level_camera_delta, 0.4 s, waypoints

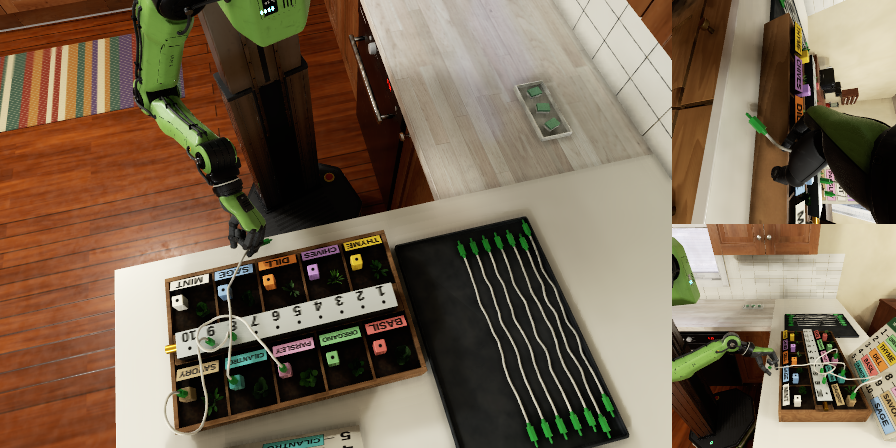R -241 939 389, -32 77 -55, 88 2 -48, 15, tips 15 25 124, 15 68 126, 7 43 74, -10 40 66. Base. Camera 1934, -2 90 43, 100 2 0

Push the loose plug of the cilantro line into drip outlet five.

R511477522501498499501t500500500i500500500m500500500r500500500 B500500500
